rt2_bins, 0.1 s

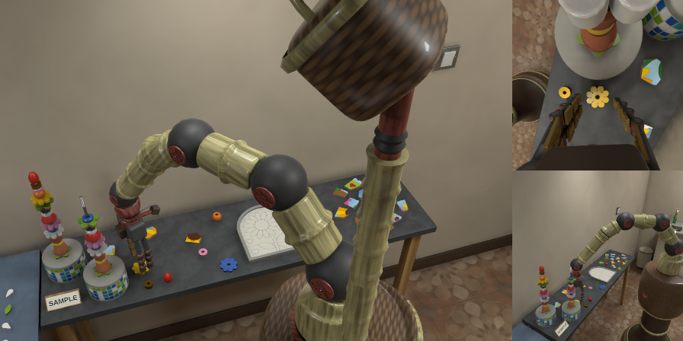R 667 -201 792, 0 0 -100, 84 -55 0, 67. Base. Camera -21 705 2047, 24 -73 -64, -95 -30 -1

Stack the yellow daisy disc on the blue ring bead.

0 128 129 128 128 128 128 126 128 128 128
